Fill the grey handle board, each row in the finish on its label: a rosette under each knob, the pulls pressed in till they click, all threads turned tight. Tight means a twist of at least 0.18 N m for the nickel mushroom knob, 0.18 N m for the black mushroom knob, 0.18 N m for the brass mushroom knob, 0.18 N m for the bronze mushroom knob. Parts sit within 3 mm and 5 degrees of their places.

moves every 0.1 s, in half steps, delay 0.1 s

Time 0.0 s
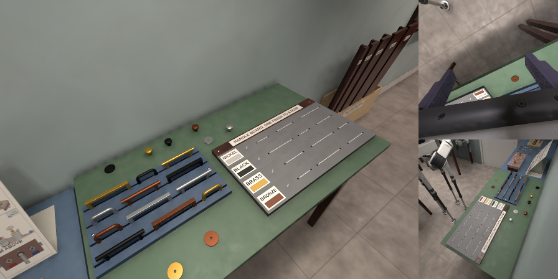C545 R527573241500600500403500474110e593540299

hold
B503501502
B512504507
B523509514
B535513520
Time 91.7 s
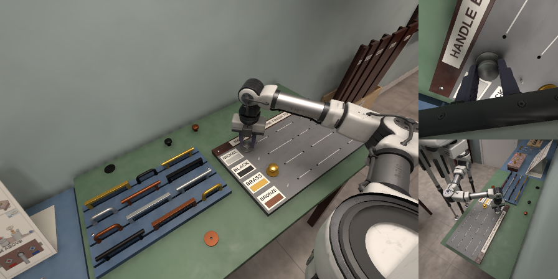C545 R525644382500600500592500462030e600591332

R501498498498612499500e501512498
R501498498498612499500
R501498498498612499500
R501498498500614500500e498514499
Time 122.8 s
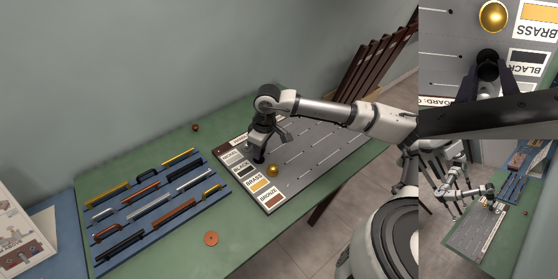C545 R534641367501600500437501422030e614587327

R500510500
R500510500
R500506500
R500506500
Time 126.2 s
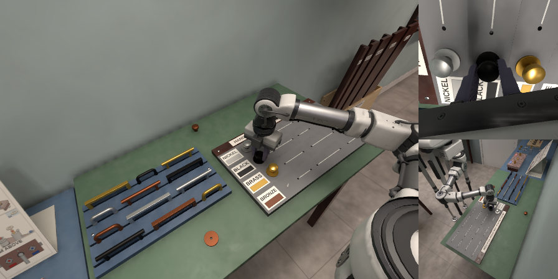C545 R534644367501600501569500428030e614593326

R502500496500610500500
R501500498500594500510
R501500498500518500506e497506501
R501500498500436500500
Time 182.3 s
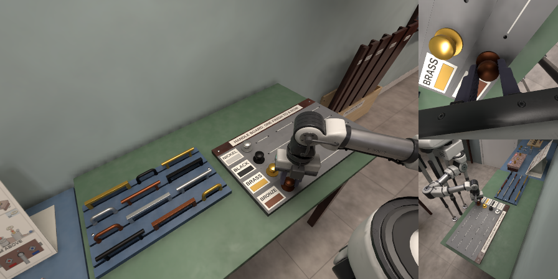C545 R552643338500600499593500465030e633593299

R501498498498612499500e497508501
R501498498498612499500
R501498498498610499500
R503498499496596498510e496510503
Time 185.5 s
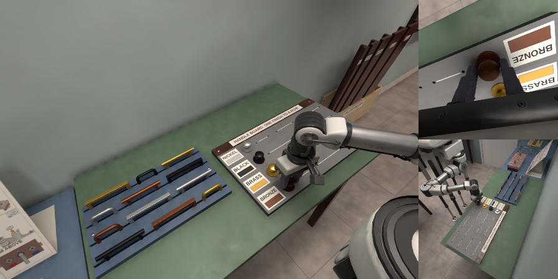C545 R552643338500600500412500452036e634585299

R500500500499436502500
R500500500499478502500
R500500500500496500500
hold
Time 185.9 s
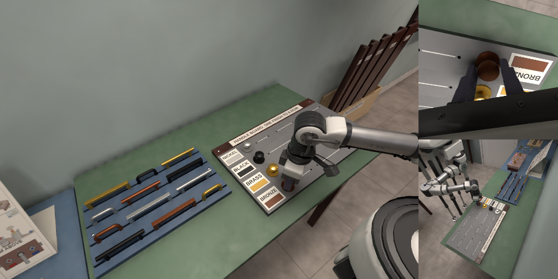C545 R552643338499600499446499416036e634585300

R500500500500508500483
R500500500500548500500
R500500500500588500487
R500500500499606497500e498506504
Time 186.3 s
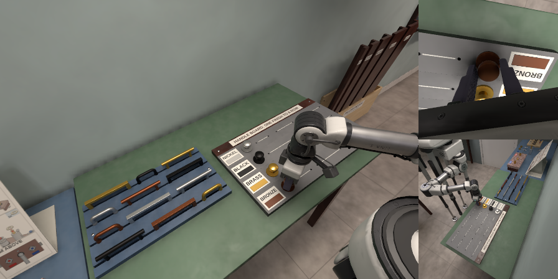C545 R552643338499600499434499425031e634585299

R500500500499612497500
R500500500501612498500
R502500501501612498504
R502500501499612497500e499508502
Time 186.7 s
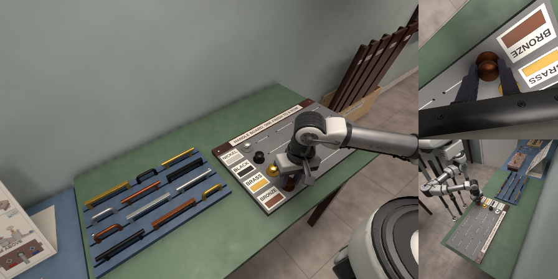C545 R552643338499600499400499496030e634586299

R502500501498612499500
R502500501498612499500
R502500501499612497500
R502500501497612496500e500504504
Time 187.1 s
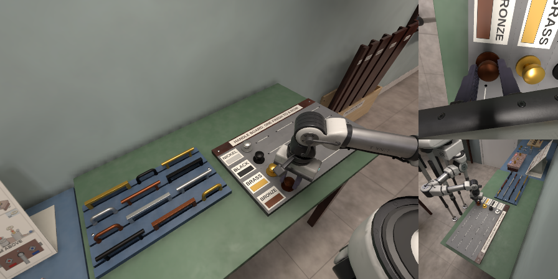C545 R552643338499600499430499571030e634587299

R503500499496610498500
R503500499496610498500e499506502
R503500499496612498500
R503500499496612498500e499508502
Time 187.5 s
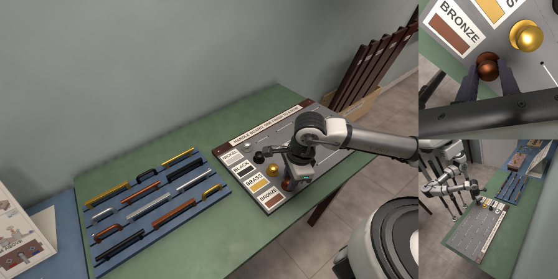C545 R551643338499600500506500600030e634589299

R503500499496612498500
R503500499496612498500
R504500497498612499500e498508499
R504498497498612499500
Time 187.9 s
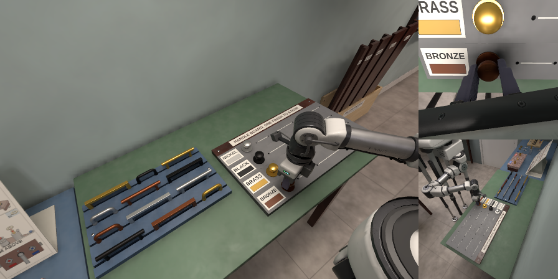C545 R552643338500600500578500563030e634590300

R504498497498610499500
R502498496498610499500e497512501
R501498498498612499500
R501498498497612501500
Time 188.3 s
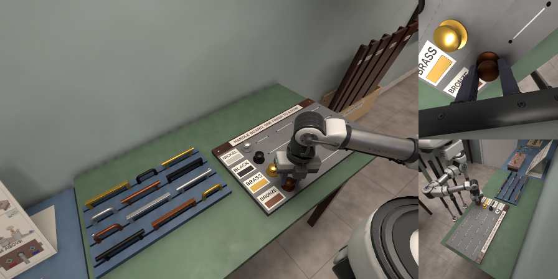C545 R552643338500600500599500485030e633592299

R501498498497612501500
R501498498498612499500e497512501
R501498498498612499500
R501498498496610498500
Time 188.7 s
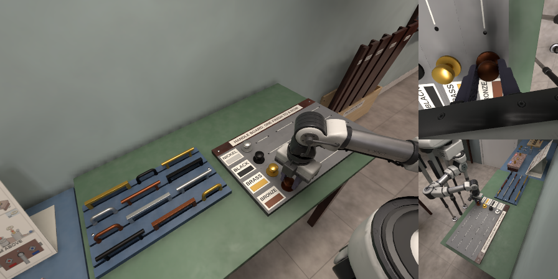C545 R552644338499600500555500416030e633594299

R501498498496596498510
R500498500498520499506
R500498500500436500500e499498502
R500498500500396500500
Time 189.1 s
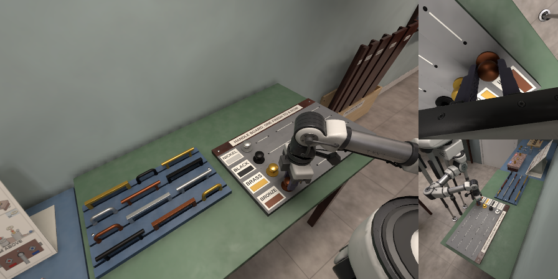C545 R552643338500600500503500400030e633595299

R500500500500388500500
R500502500500388500500
R500500500500388500500e502494501
R500500500499388502500
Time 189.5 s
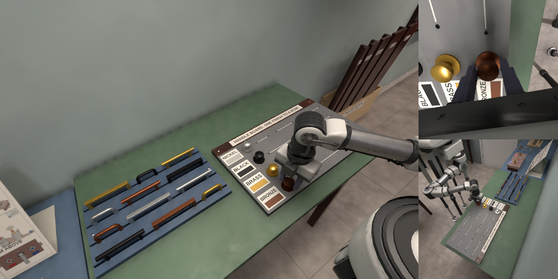C545 R552643338500600499574500433036e633593299

R500500500499390502500
R500500500502390501500
R500500500502388501500
R500500500502388501500e500494500
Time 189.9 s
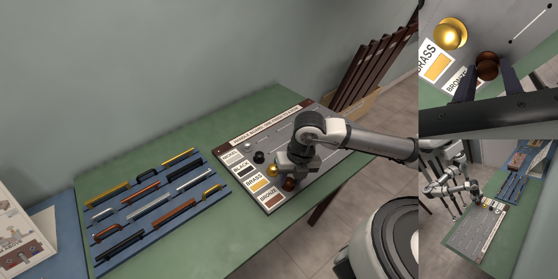C545 R552643338500600499600500509036e634591300

R500500500502388501500
R500500500502388501500
R500500500500390500500e499496502
R500500500500390500500
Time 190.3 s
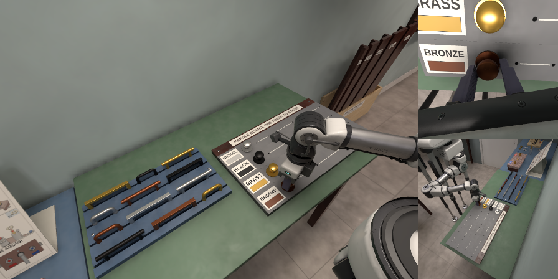C545 R552643338500600500560500580036e634589299

R500500500499388502500
R501500498499388502500
R500500500502390501500e501498498
R500500500502390501500
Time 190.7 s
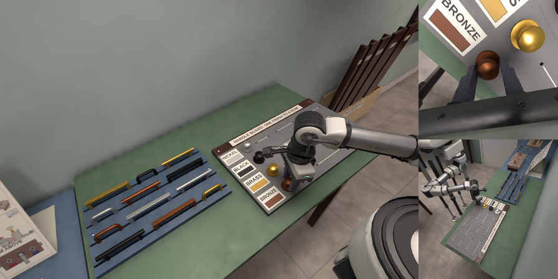C545 R552643338500600499481501598036e634587300

R500500500500388500500
R500500500500388500500
R498500499501388503500e498502499
R500500500501388503500
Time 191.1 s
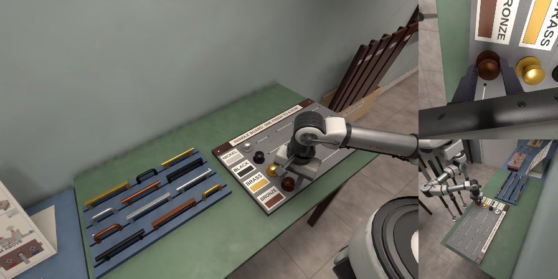C545 R552643338500600499414500552036e634586300

R500500500500388500500
R500500500500390500500
R500500500502390501500e501500498
R500500500502388501500
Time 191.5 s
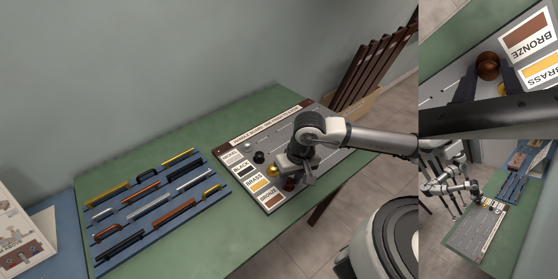C545 R552643338500600499404499471036e634585300

R500500500502396501500
R500500500500436500500
R500500500500476500500
hold
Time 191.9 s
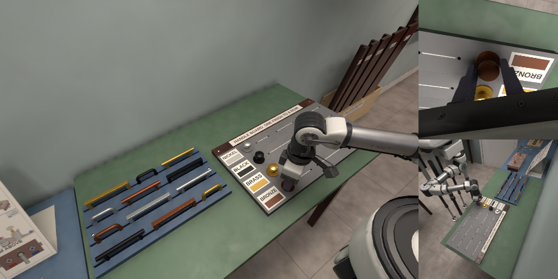C545 R552643338500600499444499417036e634584300

hold
R500500500500548500483
R500500500498594499487e499506502
R500500500498610499500
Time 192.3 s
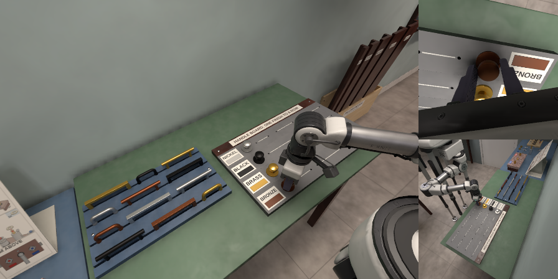C545 R552643338500600499435499424036e634584300

R500498500498610499500e500506500
R500498500500612500500
R502498501501612498500e501506498
R502498501499612497493
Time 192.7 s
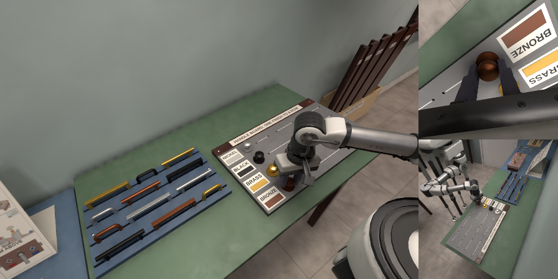C545 R552644338499600499400499496030e634586299

R502498501498612499500
R502498501498612499500e500504500
R502498501499612497500
R502498501499612497500e499508502
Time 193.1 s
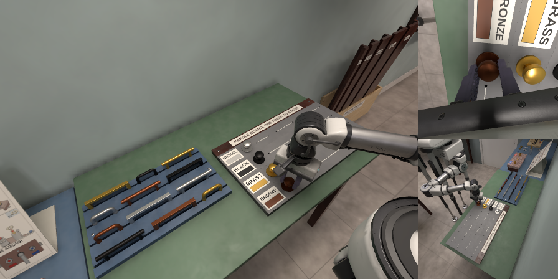C545 R552644338499600499430500572030e634587299

R503498499497610496500
R503498499496610498500
R503498499496612498500
R503498499496612498500e499510502
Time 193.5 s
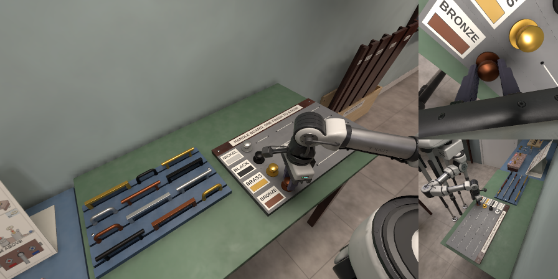C545 R552644338499600500506500600030e634588299

R503498499498612499500
R503498499498612499500
R503498499498612499500
R503498499498612499500e500510500
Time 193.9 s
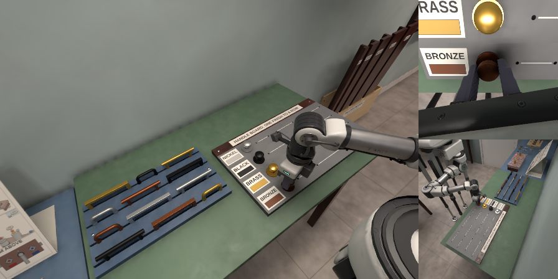C545 R552644338500600500578500562030e634590299

R503498499497610501500
R501498498497610501500
R501498498498612499500e500506500
R501498498498612499500
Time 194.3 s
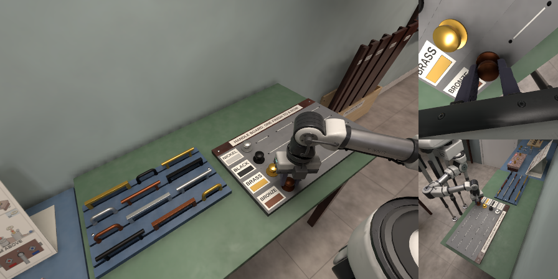C545 R552644338500600499599500485030e634592299

R501498498498612499500e497510501
R501498498498612499500
R501498498498612499500
R501496498496610498500e498508504
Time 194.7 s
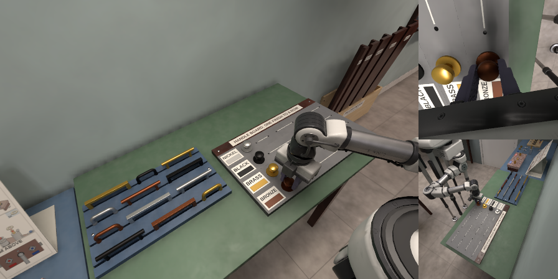C545 R552644338499600500554500416030e633594299

R501496498496596498510
R500496500498520499506
R500498500500436500500
R500500500500396500500
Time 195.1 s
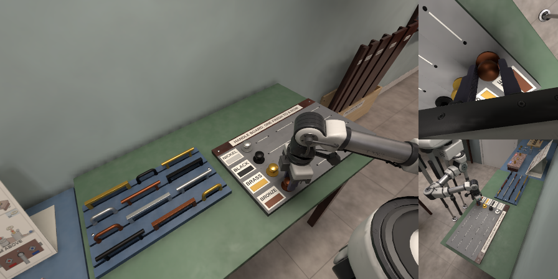C545 R552643338500600500503500400040e633595299

R501500498500388500500e500494500
R500500500499388502500
R500500500499388502500
R500500500500388500500
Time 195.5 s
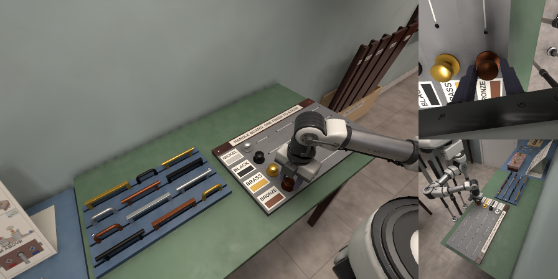C545 R552643338500600499574500433037e633593299

R500500500502388501500
R500500500502388501500e501500498
R500500500502388501500
R500500500502388501500
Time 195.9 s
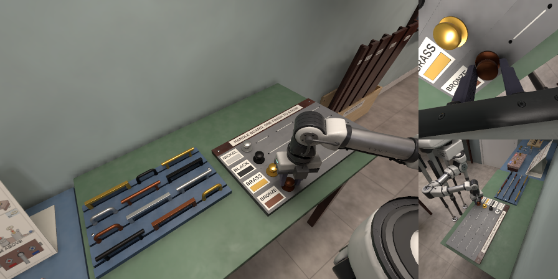C545 R552643338500600499600500510037e634591299

R500500500500390500500
R500500500500390500500
R500500500501388503500e502496496
R500500500501388503500
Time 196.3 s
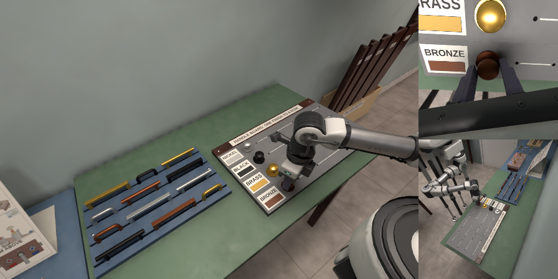C545 R552643338500600499560501580037e634589300

R500500500500388500500
R500500500500388500500e498496504
R500500500502388501500
R500500500501390503500
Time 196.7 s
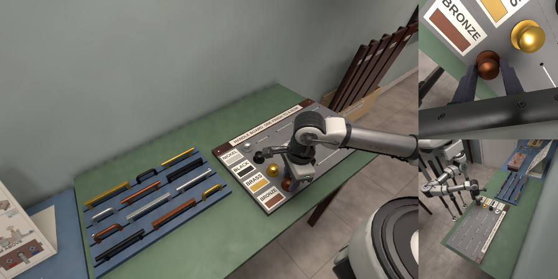C545 R552643338500600499480501598037e634588300

R500500500500390500500
R500500500500388500500e498496504
R500500500502388501500
R500500500502388501500
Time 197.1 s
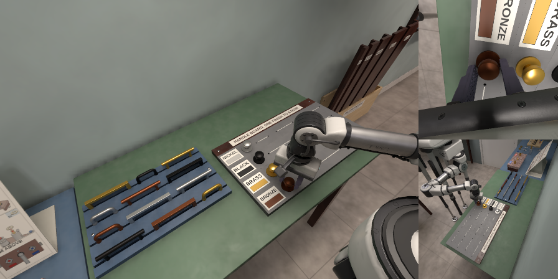C545 R552643338500600499414501551037e634586300

R500500500500388500500
R500500500500388500500e499498502
R500500500499404502483
R500500500500482500500
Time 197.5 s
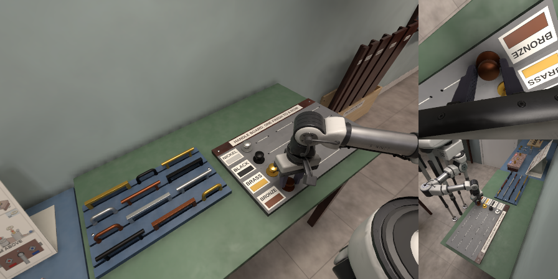C545 R552643338500600499405500470037e634585300

R500500500500564500487
R500500500500604500500e502506496
R500500500498612499500
R502500501498612499500e501510498
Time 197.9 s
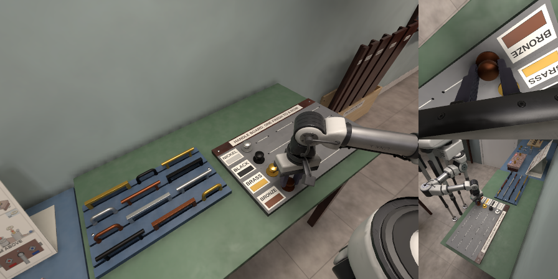C545 R552643338500600499400499495030e634585300

R502500501499612497500
R502500501499612497500
R502500501499612497500e499508502
R502500501499612497500
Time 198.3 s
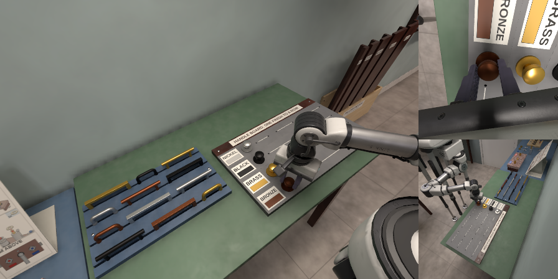C545 R552643338499600499429500571030e634587299

R503500499496612498500
R503498499496612498500
R503498499496612498500e499508502
R503498499496612498500
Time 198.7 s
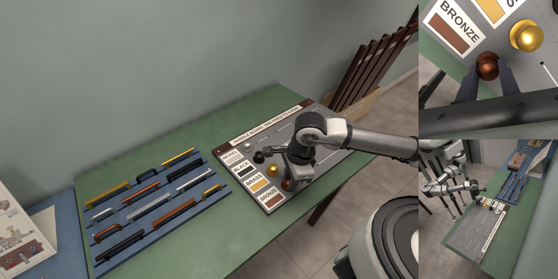C545 R552643338499600500505500600030e634588299

R503498499496612498500
R503498499496612498500
R503498499498612499500e501512498
R503498499498612499500
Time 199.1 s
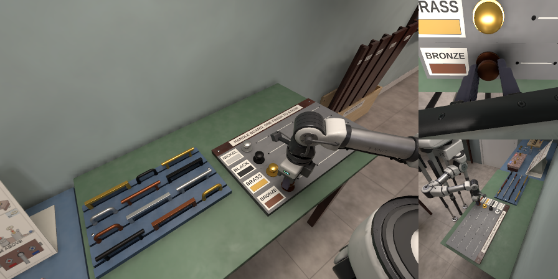C545 R552643338500600500578501563030e634589300

R503498499498612499500
R501498498498610499500
R501498498498610499500e500510500
R501498498498612499500
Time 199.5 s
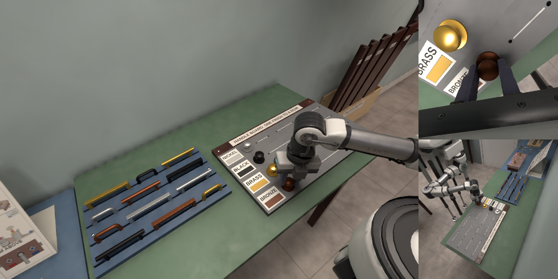C545 R552643338500600500599500485030e634591299

R501498498498614499500
R502498501498614499500e497510501
R502500501498610499500
R503500499498584499500
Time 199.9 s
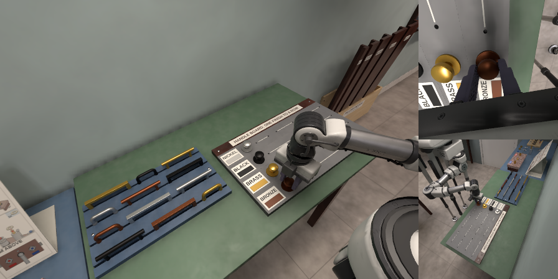C545 R552643338500600499556500417031e633593299

R501500498500556500500
R500500500500542500500
R500500500500540500500
R500500500498540499500
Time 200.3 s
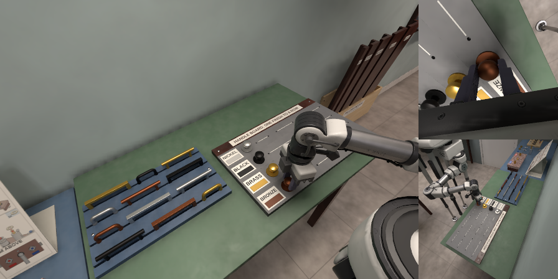C545 R552643338499600499512499401031e633594299

R500500500498538499500e499506502
R500500500500524500500
hold
hold
